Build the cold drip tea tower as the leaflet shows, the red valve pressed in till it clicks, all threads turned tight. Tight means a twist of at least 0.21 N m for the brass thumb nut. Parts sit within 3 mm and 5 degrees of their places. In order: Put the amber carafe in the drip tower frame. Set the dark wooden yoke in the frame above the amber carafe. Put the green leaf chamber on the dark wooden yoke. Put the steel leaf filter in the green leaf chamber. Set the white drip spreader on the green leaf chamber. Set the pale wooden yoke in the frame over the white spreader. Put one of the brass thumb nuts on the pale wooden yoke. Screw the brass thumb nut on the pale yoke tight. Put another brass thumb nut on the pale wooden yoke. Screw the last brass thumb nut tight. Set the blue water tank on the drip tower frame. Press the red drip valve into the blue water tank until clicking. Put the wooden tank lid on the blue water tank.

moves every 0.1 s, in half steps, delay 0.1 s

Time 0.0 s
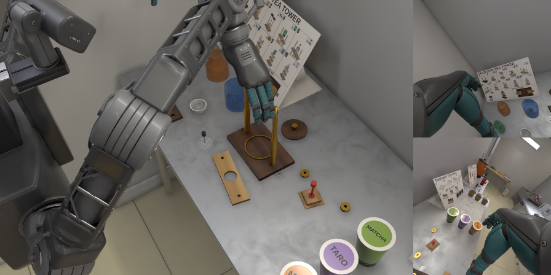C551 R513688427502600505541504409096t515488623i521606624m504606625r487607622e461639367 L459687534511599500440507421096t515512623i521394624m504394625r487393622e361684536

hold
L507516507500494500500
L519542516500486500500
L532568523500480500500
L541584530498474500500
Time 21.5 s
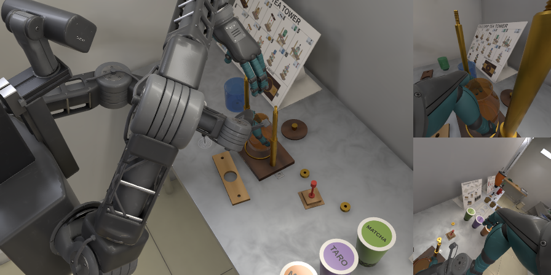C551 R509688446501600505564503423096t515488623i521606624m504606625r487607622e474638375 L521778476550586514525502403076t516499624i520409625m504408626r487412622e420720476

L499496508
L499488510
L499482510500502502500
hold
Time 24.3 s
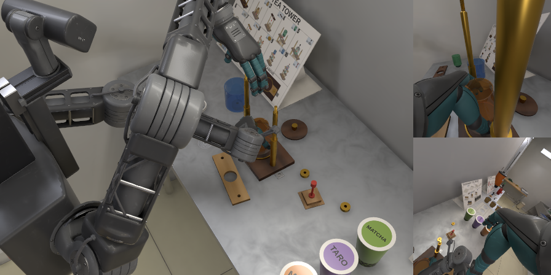C551 R508688447501600505564504423096t515488623i521606624m504606625r487607622e475638375 L520784478542586528544507410076t514499624i521409626m504407625r487411621e426724462

L500508498
L500510498
L502510498
L500510498
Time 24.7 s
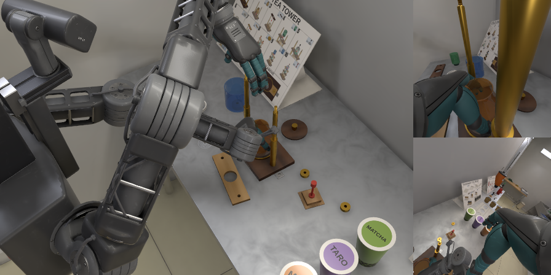C551 R509688447501600505564504423096t515488623i521606624m504606625r487607622e475638375 L520786478543587525542505409076t514499624i521409626m504407625r487411621e425725463

L500508498t501479500i499510500
hold
L500504500
hold
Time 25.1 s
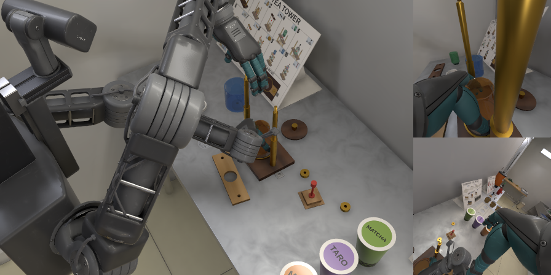C551 R509688447501600505564504423096t515488623i521606624m504606625r487607622e475638375 L521787477543587525542505409076t516499624i521408625m504407625r487411621e425725462

hold
L500500500
hold
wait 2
L500500500500500500500
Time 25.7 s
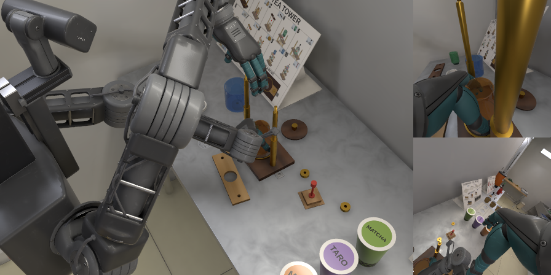C551 R509688447501600505564504423096t515488623i521606624m504606625r487607622e475638375 L521787477543587525542505409076t516499624i521408625m504407625r487411621e425725462

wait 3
Lt499486500i499507500m500504500r501503500
L500502500t500496500i500502500m500501500r500501500
L500504500t500501500i500499500m500499500r500499500
Lt500503500i500497500m500496500r500496500
Lt500505500i500495500m500494500r500493500
Lt499506500i500493500r500490500
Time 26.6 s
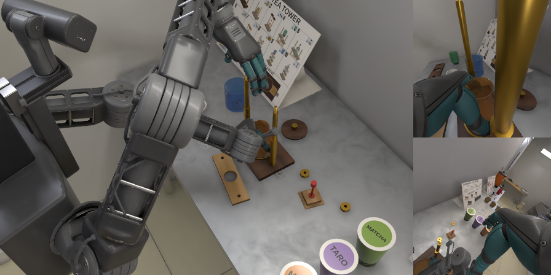C551 R509688447501600505564504423096t515488623i521606624m504606625r487607622e474638375 L521787477543587525542505409082t516502624i521406625m504404625r487408621e425726462

Lt499504500i500495500r500493500
Lt500501500i500499500
Li500501500m500497500
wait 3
L498496502
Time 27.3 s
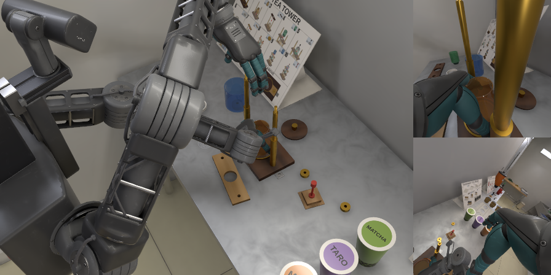C551 R509688446501600505564503423096t515488623i521606624m504606625r487607622e474638375 L521787477543587525542505409090t515506624i521401625m504402626r487400622e425726462

L494482499m500497499
L490466497
L489452493m500497499
L487446493m500499500
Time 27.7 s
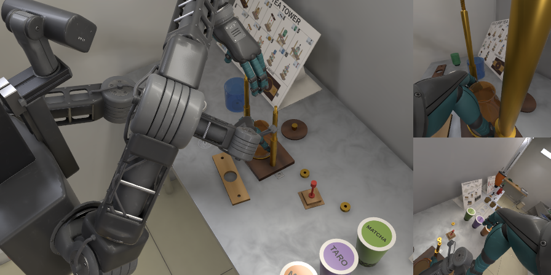C551 R509688447501600505564504423096t515488623i521606624m504606625r487607622e475638375 L519783477543587525542505409091t515506624i521401625m504399625r487400622e424724465

L487450491m500501500
L489454493
L489450493m500502500
L487444491
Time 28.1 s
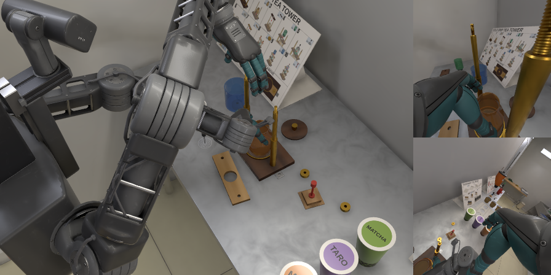C551 R509688447501600505564504423096t515488623i521606624m504606625r487607622e475638375 L516770475544587525542505409091t515506624i521401625m504400625r487400622e423717472

L487446491
L489456493
L494476495
hold
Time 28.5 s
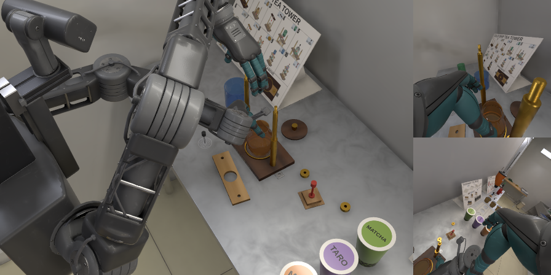C551 R509688447501600505564504423096t515488623i521606624m504606625r487607622e475638375 L514761473543587525542505409090t515506624i521401625m504401625r487400622e422712475

L500500500
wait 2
Li500499500r500502500
Lt500503500i501496500m501498501r500523498
Lt500505499i502494499m502495500r501550480
Lt500505499i502495499m502494500r502554456
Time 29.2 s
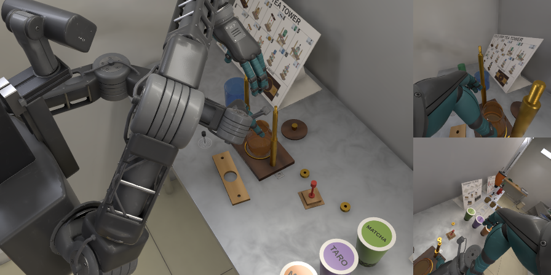C551 R509688447501600505564504423096t515488623i521606624m504606625r487607622e475638375 L514761473543587525542505409092t515507624i521399625m504400625r487407622e422712475

Lr503534452
hold
Lt500501500
Lr500500495
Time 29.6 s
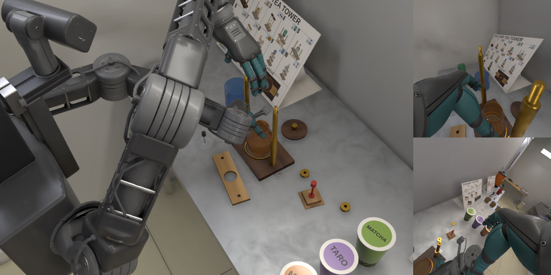C551 R509688447501600505564504423096t515488623i521606624m504606625r487607622e474638375 L514761473543587525542505409096t515512623i523394624m506394625r490461571e422712475

R500500500500498500500 L498498502t500491501i500505501m500507500r500499496
R504500500502490498500e513502487 L488492503500504502500t500488501i500512501m500513500
R508498499502480496500e528506474 L473488508500510504500t500487501i500513501m500513500
R512498499504472496500e535508465 L458500516497518508500t500497501i500501500m500500501e461482559
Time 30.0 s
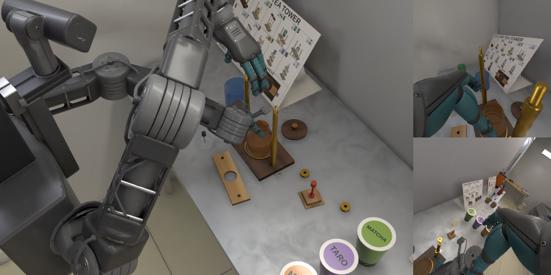C551 R509688447501600506566504425096t515488623i521606624m504606625r487607622e475638374 L513761474543587524541505409090t515506624i523400626m506401625r490460567e421712476

R514500499506466497500e538508457 L445518529495526512500t500492502i500502501m500501501r500500498e445480571
R514500497507464495500e532504455 L434532538495532514500t500498500i500503500m500502500r499500500
R514500497507464495500e524502452 L430538542495534514500t500503500i500503500r500500499
R514500495508464497500e521502450 L430544544495536514500t500496501i500506500m500508499r500499498
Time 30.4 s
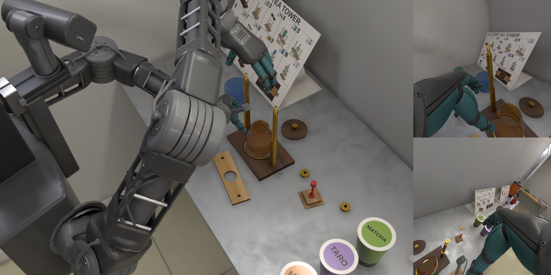C551 R512687446503599510582503443096t515488623i521606624m504606625r487607622e483639365 L502763479540590515524506403074t515496626i523407626m506406626r490460565e411709491

R516500495508462497500e521504448 L432544546497536514500t500501499i501501500m500501500r500500501
R516500495508462497500e529512448 L431538548497536514500t500502498
R517504493508464499500e545528448 L431534552499536514500i500498499
R517506491510466499500e545532446 L431526556499538512500t500502500i500498500
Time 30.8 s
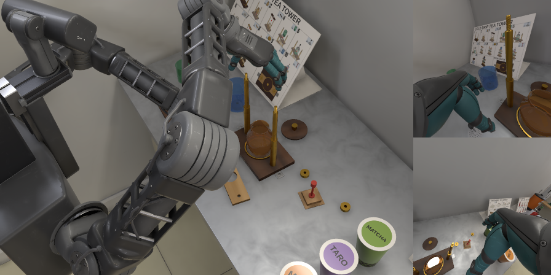C551 R516688445501599517596504471096t515488623i521606624m504606625r487607622e490643352 L485773490532595502493504400074t515499625i524410626m506409625r490460566e388708508

R517506491510464499500 L432518560499538510500t500492501i500503500m500504500r500500499
R515508491510464499500 L432510562501536510500t500497500i500500499m501500500r501500500
R517512487510464501500 L434504562501536510500i500500499m500499500
R518518484512464501500 L438498561501538510500i500498500
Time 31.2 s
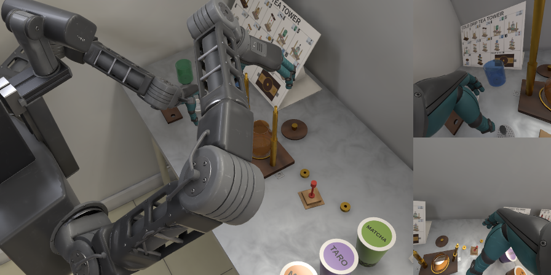C551 R519689444497597524600504498096t515488623i521606624m504606625r487607622e497649340 L470777503524597495466504406070t515496625i524410625m506410626r490460566e366705515

R518522482512466503500 L440496561501538510500m500499500
R516526479512466505500 L444496559503538508500r499500500
R514530475514466505500 L447498557505538509500
R515538469516466505500 L449502554505536509500
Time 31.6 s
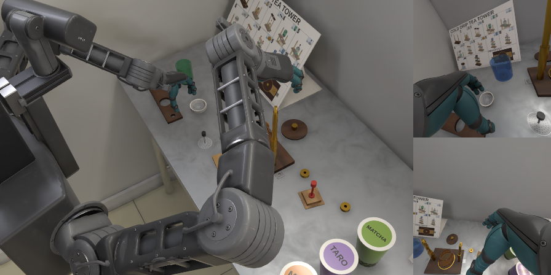C551 R522693441489595529598505521096t515488623i521606624m504606625r487607622e502657330 L459776514516598492444502417074t515497624i524409625m506409625r490460566e352703516

R515544463515466507500 L451504550507536511500
R514554457517468510500e509576422 L454510548507536511500
R512562451517470512500 L456514546509536509500
R507572440519472514500 L458526542509536507500
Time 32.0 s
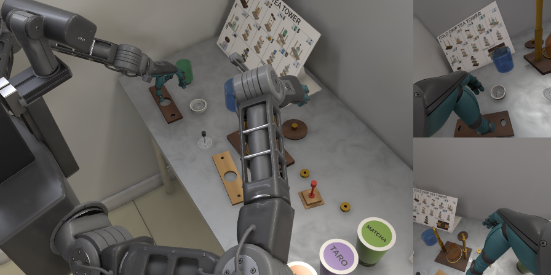C551 R524704432474589537588506548096t515488623i521606624m504606625r487607622e505677310 L447778526506600494422501438073t515497624i524409625m506409625r490460566e337701515

R506580430521474514500 L460536539509534507500
R503584426521480514500 L471546528507526507500
R499584426519486514500 L480548516506516505500
R495582423519492512500 L491532507
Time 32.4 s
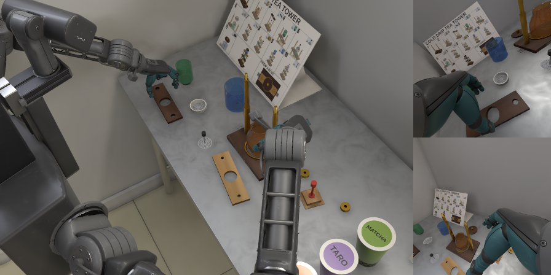C551 R524719419461581543579505562096t515488623i521606624m504606625r487607622e502694296 L440785533501600499411500455073t515497624i524409625m506409625r490460566e334703514

R491580421519498512500
R489580421519500512500
R489578421519502512500 L500500500
R489578421517504512500
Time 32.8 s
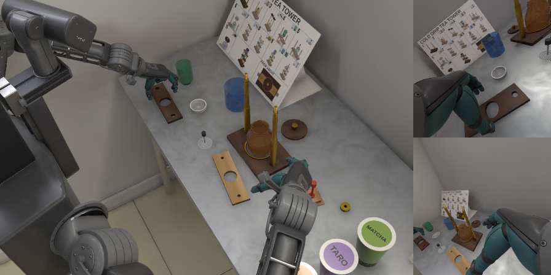C551 R522736403453571553576502565096t515488623i521606624m504606625r487607622e487714281 L439789535500600501409500458073t515497624i524409625m506409625r490460566e335704514

R487574425515504511500
R487562439513504509500e420556477
R492544455511504507500e437546488
R496524476
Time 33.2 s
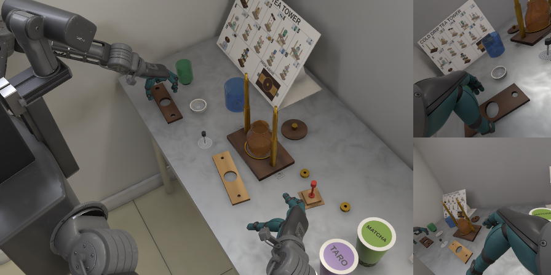C551 R519751388450560562578500562096t515488623i521606624m504606625r487607622e467728273 L439789534500600501409500458073t515497624i524409625m506409625r490460566e335704514

hold
hold
hold
L502516500
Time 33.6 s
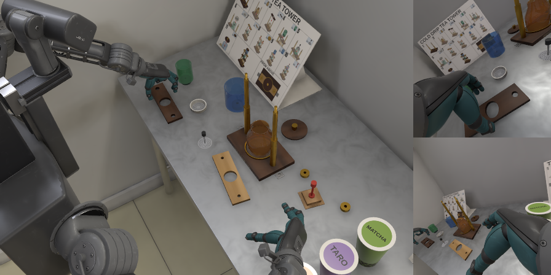C551 R518753385449557564579500562096t515488623i521606624m504606625r487607622e463731272 L439789535500600501409500458073t515497624i524409625m506409625r490460566e335704514

L502530502t500494500i500503500m500503499r500500499
L502540500t500498500m500503500r501500500
L502540500t500492500i500504500m500504500r500500499
L500536500t500501500i500501500m500501500r500500501
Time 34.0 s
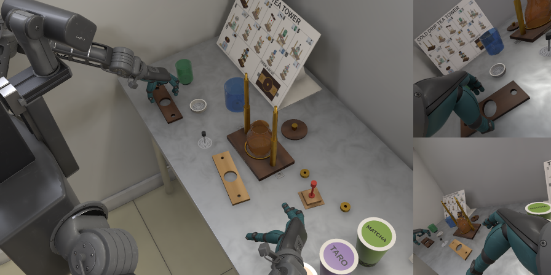C551 R518753385449557564579500562096t515488623i521606624m504606625r487607622e463731272 L440794535500600501409500458068t515494624i524411625m506411625r490460566e337706515

L500526500m500499500
L500514500i500499500m500499500
hold
hold
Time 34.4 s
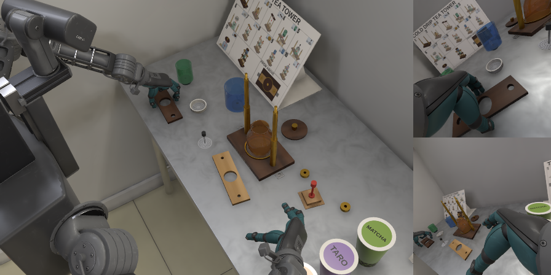C551 R518753385449557564579500562096t515488623i521606624m504606625r487607622e463731272 L440800535500600501409501458067t515494624i524412625m506412625r490460567e339708515

Lt500495500i500504500m500505501r500500499
hold
Lt500495500i500505500m500505500
Lt500496500i500505500m500505500
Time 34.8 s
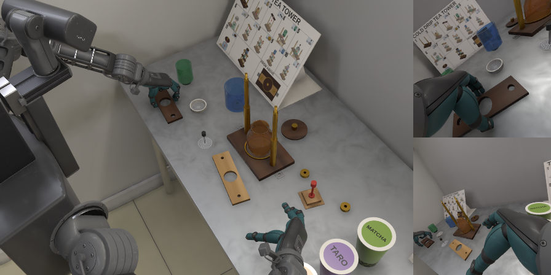C551 R518753385449557564579500562096t515488623i521606624m504606625r487607622e463731272 L440799535501600501409501458060t515491624i524415625m506415626r490460566e338708515

Lt500496500i500505500m500505500
Lt500496500i500505500m500505500
Lt500501500i500505500m500505500
Lt500501500i500501500m500501500
Lt500491499i500503499m500503499
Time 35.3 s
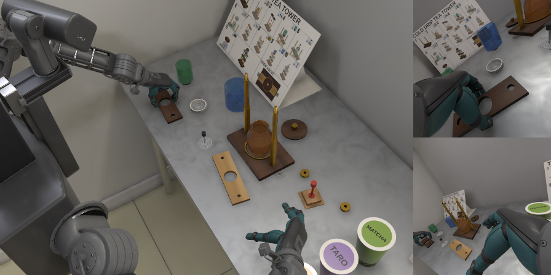C551 R518753385449557564579500562096t515488623i521606624m504606625r487607622e463731272 L440799535501600501409501458054t515490624i524421626m506420625r490460566e338708515

Lt501481498i499506499m500506499r500500497
Lt502476496i499510499m500509498
Lt502478497m500510498r500500497
Lt502478497i499513499m499512498r500500497
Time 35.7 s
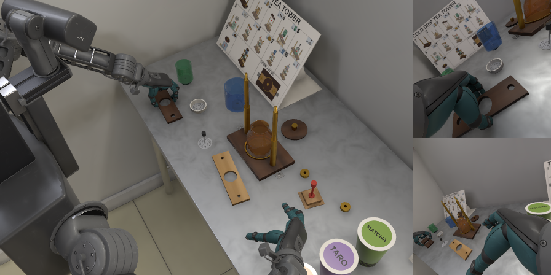C551 R518753385449557564579500562096t515488623i521606624m504606625r487607622e463731272 L440800535500600501409501458051t515486624i524420625m507420625r490460563e338708515

hold
Lt501478496r500500497
L498500500
L498484498i499512498r500499497
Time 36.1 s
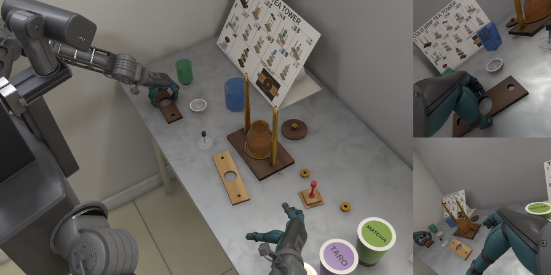C551 R518753385449557564579500562096t515488623i521606624m504606625r487607622e463731272 L440799535501600501409501458051t515487624i524421626m506421625r490460560e338708515

L502464496
R500500500 L515438491
L528422482i499511498r500499499
L543416470e516468501
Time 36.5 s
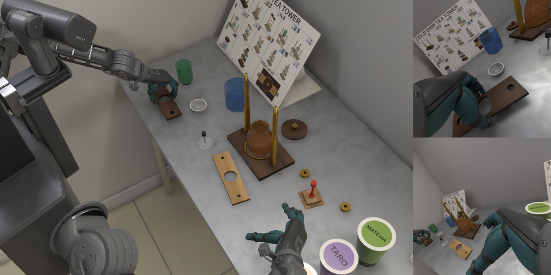C551 R518753385449557564579500562096t515488623i521606624m504606625r487607622e463731272 L442790533500600501409501458051t515487624i524421625m506421625r490459557e337704515

L554416459e528464504
L560416455t502477496r500499499
L564420454500498500500
L567422450
